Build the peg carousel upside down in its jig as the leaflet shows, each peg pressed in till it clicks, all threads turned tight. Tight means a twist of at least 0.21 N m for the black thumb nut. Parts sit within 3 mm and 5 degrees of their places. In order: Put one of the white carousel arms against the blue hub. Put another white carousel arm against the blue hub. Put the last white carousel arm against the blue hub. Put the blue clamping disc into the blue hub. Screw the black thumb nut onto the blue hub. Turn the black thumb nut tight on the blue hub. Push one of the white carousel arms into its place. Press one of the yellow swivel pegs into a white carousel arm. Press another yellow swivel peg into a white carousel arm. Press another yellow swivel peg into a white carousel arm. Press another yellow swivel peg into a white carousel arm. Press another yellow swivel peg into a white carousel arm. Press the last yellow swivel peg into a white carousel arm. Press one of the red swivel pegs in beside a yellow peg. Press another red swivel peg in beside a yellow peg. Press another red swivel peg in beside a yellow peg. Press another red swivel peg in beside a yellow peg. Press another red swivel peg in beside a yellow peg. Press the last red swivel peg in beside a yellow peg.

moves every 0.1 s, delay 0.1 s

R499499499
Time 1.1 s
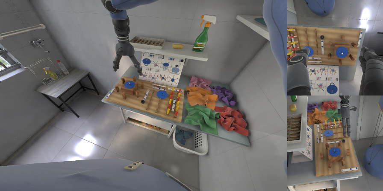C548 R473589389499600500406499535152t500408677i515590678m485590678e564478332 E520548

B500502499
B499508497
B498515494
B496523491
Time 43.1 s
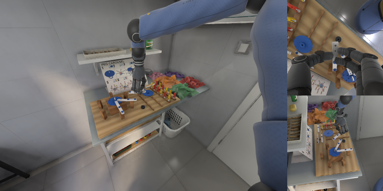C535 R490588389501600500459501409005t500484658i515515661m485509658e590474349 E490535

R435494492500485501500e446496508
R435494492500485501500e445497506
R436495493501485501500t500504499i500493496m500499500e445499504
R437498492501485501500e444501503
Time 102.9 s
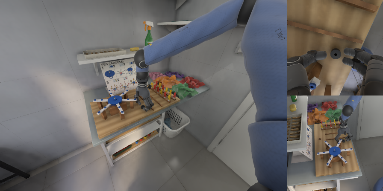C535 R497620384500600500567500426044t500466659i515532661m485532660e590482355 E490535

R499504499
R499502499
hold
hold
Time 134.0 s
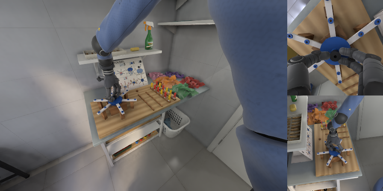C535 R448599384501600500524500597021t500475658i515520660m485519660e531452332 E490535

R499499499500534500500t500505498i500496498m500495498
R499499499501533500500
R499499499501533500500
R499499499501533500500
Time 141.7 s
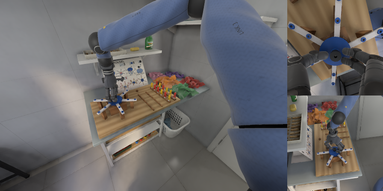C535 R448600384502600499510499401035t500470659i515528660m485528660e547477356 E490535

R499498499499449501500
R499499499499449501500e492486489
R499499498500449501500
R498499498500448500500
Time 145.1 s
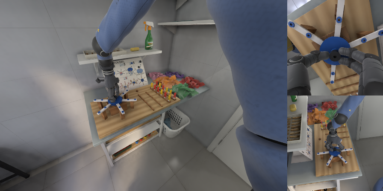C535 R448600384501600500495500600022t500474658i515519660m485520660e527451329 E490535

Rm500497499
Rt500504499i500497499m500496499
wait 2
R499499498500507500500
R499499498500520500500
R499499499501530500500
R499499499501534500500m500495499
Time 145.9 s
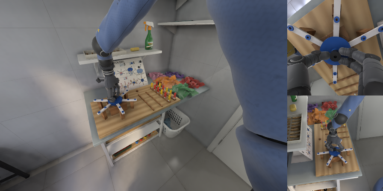C535 R448600384501600499507501600021t500475658i515519660m485520660e529452331 E490535

R498499499501534500500t500504498i500496498m500495498
R499499499501534499500t500505498
R499499499501533499500
R499499499501533500500
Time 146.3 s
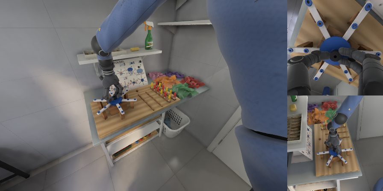C535 R448600384501600500554500584021t500475658i515518660m485519660e533455336 E490535

R499499499501534500500
R499499499501533500500
R499499499500533500500
R499499499500534500500
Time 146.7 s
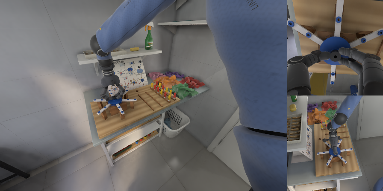C535 R448600384501600500587499549020t500476658i515518660m485519660e538460341 E490535

R499499499501533499500
R499499499501534499500
R499499499501533500500
R499499500501534500500
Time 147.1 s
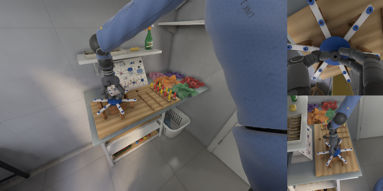C535 R448600384501600500600499501020t500476658i515519660m485520660e541465346 E490535

R499499499501533500500
R499499499501533500500
R500499499500534500500
R499499499500534499500
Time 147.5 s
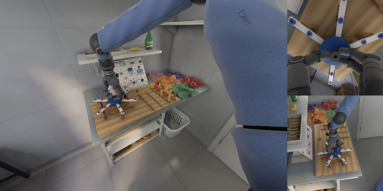C535 R448600384500600500589500453020t500476658i515518660m485519660e545470351 E490535

R499499499501534499500
R499499499501533500500
R500499499501533500500
R500499499501534500500
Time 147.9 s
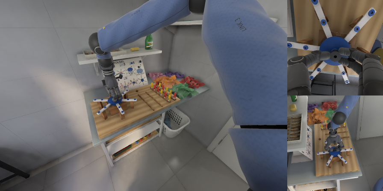C535 R448600384501600500556500417020t500476658i515518660m485519660e547475355 E490535

R499499499500534500500
R499499499500533500500
R500499499501533500500
R500499499501534499500
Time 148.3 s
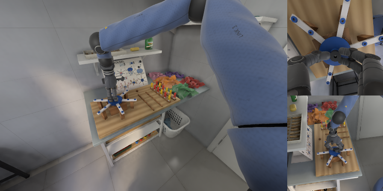C535 R448600384500600500510500400020t500476658i515518660m485519660e550481359 E490535

R500499499500534499500
R499499498500533500500
R499499498501534500500
R499499498501534500500
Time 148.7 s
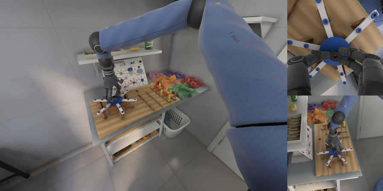C535 R448600384501600500462500408020t500476658i515518660m485519660e551486362 E490535

R499499498501534500500
R500499499501534500500
R499499499501533500500
R499499498500534500500
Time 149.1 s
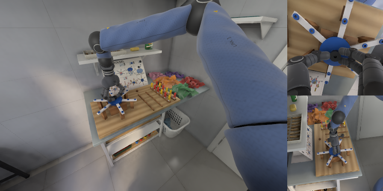C535 R448600384501600501422501437020t500476658i515518660m485519660e552491365 E490535

R499499498500534500500
R500499499501533500500
R500499499501533499500
R499498498500533499500
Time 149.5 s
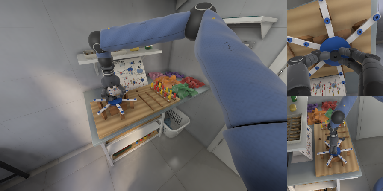C535 R448600384501600501402501482020t500476658i515518659m485519660e553496367 E490535

R499499498500534500500
R499499498501534500500
R499499498501534500500
R499499499501533500500
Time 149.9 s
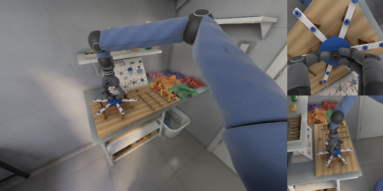C535 R448600384501600500405501531020t500476659i515518659m485519660e553500369 E490535

R499499499501533500500
R499499498500534500500
R499499498500534500500
R499499499501533500500
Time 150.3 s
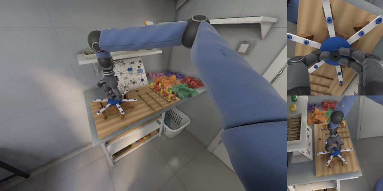C535 R448600384502600500431501572020t500476658i515518659m485519660e553504371 E490535

R499499499501526499500
R499499498500513499500
Rt500504498i500497499m500496499
Rt500503498i500498499
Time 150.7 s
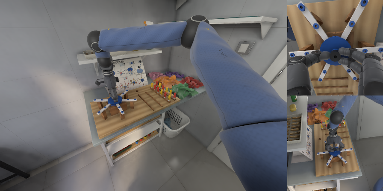C535 R448600384502600500461501592020t500476658i515518659m485519660e552504371 E490535

Ri500497499
Rt500502499i500498499m500498499e501497499
Rt500501500i500499500m500499500
Rt500499500i500501500m500501500
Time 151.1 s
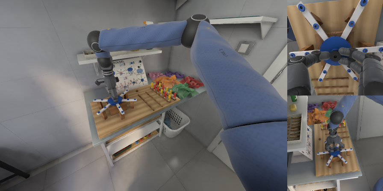C535 R448600384502600500461501592021t500475658i515518660m485520660e552503370 E490535

Rt500497500i500503500m500503500
Rt500496500i500504500m500504500
Rt500494500i500509500m500508500
Rt500497500i500508500m500508500
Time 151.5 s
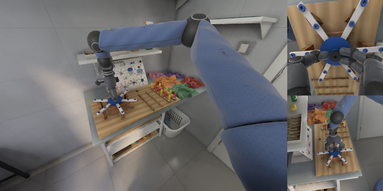C535 R448600384502600500461501592027t500472659i515522660m485523660e552502370 E490535

Rm500505500
Ri500502500
hold
R499498499500490500500m500499500e500492496
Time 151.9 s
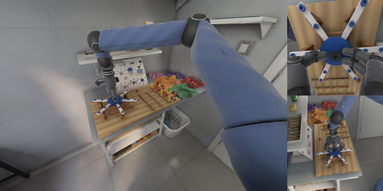C535 R448600384502600500461501592036t500470658i515528660m485529660e552502370 E490535

R500498499500471500500e499485493
R500498499499458500500
R500498499499453500500e499489495
R499499500499450500500
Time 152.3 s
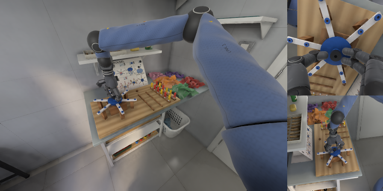C535 R449600384502600500425502566036t500470658i515528660m485528660e552497368 E490535

R499498499499451500500e498489495
R499499499498451500500
R500498499499451500500e498488494
R499498499499450500500
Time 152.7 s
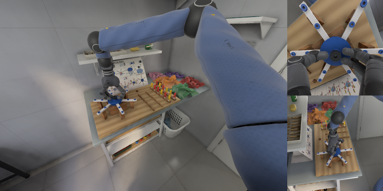C535 R448600384502600500400502500036t500470659i515528660m485528660e551493366 E490535

R499498499499451500500e496487493
R499499500499451500500
R499498500499450500500
R499498499499449500500e495487492
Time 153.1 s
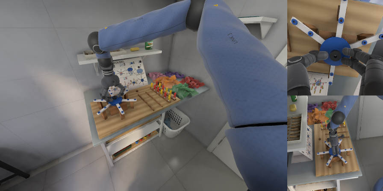C535 R448600384502600500425502434036t500470659i515528660m485528660e550486362 E490535

R499498499499449500500
R499499499499449500500e494486490
R499499499499449500500
R499499499499448500500
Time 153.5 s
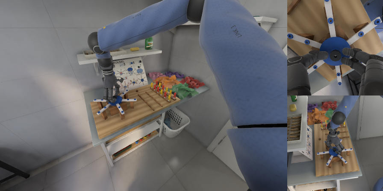C535 R448600384502600500490500400036t500470659i515528660m485528660e548480358 E490535

R499498499499448500500e492485489
R499499499499449500500
R499498498499448500500
R499499498499448500500e491485488
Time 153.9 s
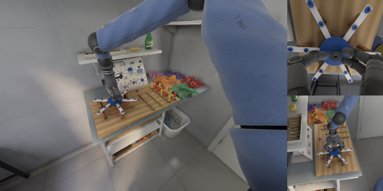C535 R448600384502600500562499421036t500470659i515528660m485528660e545473353 E490535

R499499499499449500500
R499499498498449500500
R499499499498448500500e489485486
R499499499499448500500
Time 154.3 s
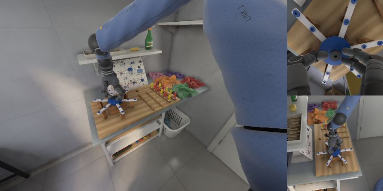C535 R448600384502600500599498485036t500470659i515528660m485528660e541467348 E490535

R499498499500463500500
R500498498500484500500
R500499499
hold
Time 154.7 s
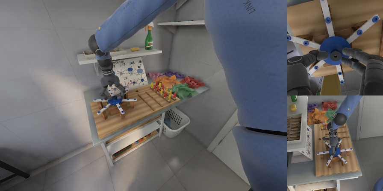C535 R448600384503600500596497528036t500470659i515528660m485528660e538461343 E490535

hold
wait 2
Rt500502500i500499500m500498500
Rt500505500i500495500m500495500
Rm500495500
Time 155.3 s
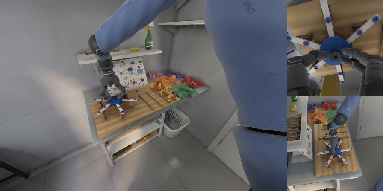C535 R448600384502600500596498527035t500470658i515528660m485528660e538462343 E490535

Rt500504500i500495500m500495500
Rt500503500i500495500m500495500
Ri500495500m500495500
Rt500498500i500495500m500495500
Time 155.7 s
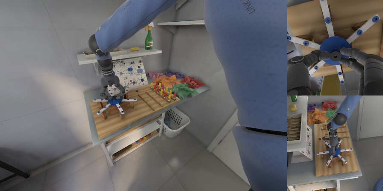C535 R448600384502600500596498527025t500475659i515523660m485522660e538462343 E490535

Ri500495500m500499500
Rt500500499i500500499m500499499
Rt500503499i500499499m500498499
Rt500505498i500498498m500496498
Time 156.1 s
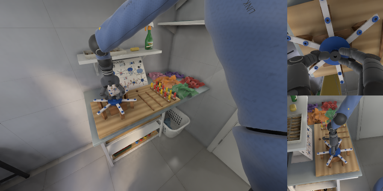C535 R448600384502600500596498527022t500474658i515520660m485520660e538462343 E490535

Rt500504499i500498499m500497499
Ri500497499m500496498
Rt500503499
hold
Rm500496499
hold
hold
R498499498
hold
hold
Rt500504499i500496499m500496498
Rm500495498
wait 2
R499499499t500504498
R500499499500499500500
R500499499500498500500
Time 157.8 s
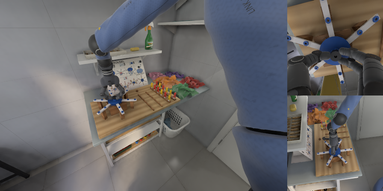C535 R448600384502600500596498527020t500477658i515519660m485519660e538462343 E490535

R499499499500497500500t500502499i500497499m500496498
R499499499500497500500
R499499499500497500500
Rt500503499
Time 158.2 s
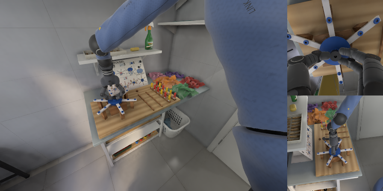C535 R448600384502600500595498531020t500476658i515519660m485519660e538461343 E490535

R499499499500499500500
hold
Rt500504498
hold
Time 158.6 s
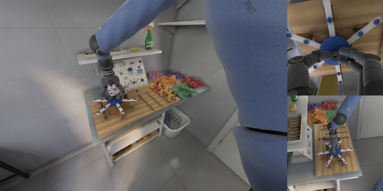C535 R448600384502600500595498532020t500476658i515519660m485519660e538461343 E490535

hold
Ri500496498
hold
R500499499500499500500
R500499499500498500500
Rt500503499i500497499
R499499498500499500500i500498499m500497499
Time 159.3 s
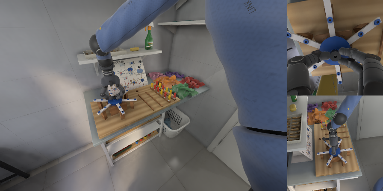C535 R448600384502600500594498534020t500476658i515519659m485519660e538461343 E490535

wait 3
R499498499
hold
R499497499
hold
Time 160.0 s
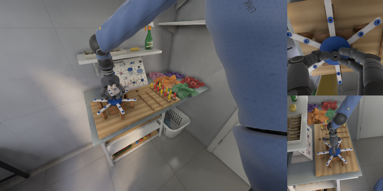C535 R448600384502600500594498534020t500476658i515519660m485519660e538461342 E490535

R500497499
R500498499500501500500
R499498499500503500500
R499498499501504499500
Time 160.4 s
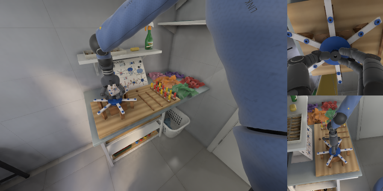C535 R448599384502600500594499533020t500476658i515519660m485519660e538461342 E490535

R499498499501504499500
R499498498500504500500
R499499499500503500500
R500500499500502500500
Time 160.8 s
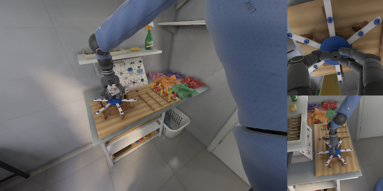C535 R448599384502600500596498528020t500476659i515519660m485519660e538461343 E490535

R499500499
R499500499
hold
hold
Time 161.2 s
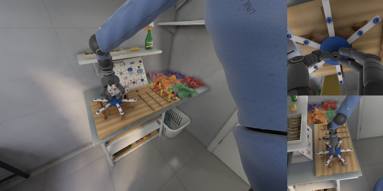C535 R448600384502600500596498527020t500476658i515519660m485519660e538462343 E490535

R499499499500503500500t500504498i500497499m500496498
R499499499501514500500t500506497i500495498m500494497
R499499499501527500500t500507497
R500499499501533500500t500508497i500494498m500493497
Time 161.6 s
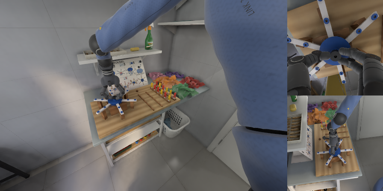C535 R448600384502600500599498513019t500477658i515519659m485519660e539463344 E490535

R499499499501534500500i500493498m500492497
R499498499501534500500t500509496i500493497
R499499499501534500500i500492497m500491496
R499499499501534499500t500510495
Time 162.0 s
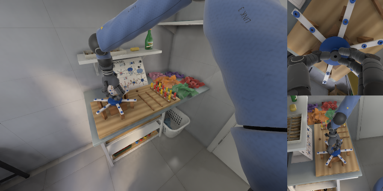C535 R448600384502600500593499464018t500477658i515518660m485518660e543468349 E490535

R499499499501534499500
R499499499501534500500
R500499499501534500500
R499499499501534500500
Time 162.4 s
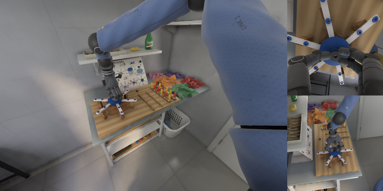C535 R448600384502600500565499424018t500477658i515518660m485518660e545473353 E490535

R499499498501534500500
R499499498501534500500
R499499499501534499500
R499499499501534499500
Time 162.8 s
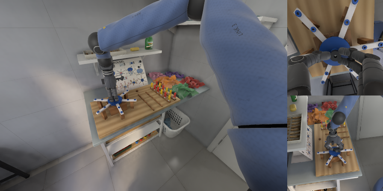C535 R448600384502600500520500402018t500477658i515518660m485518660e548479357 E490535

R499499498501533500500
R499499499501534500500
R499498499501532500500
R499498499501520500500
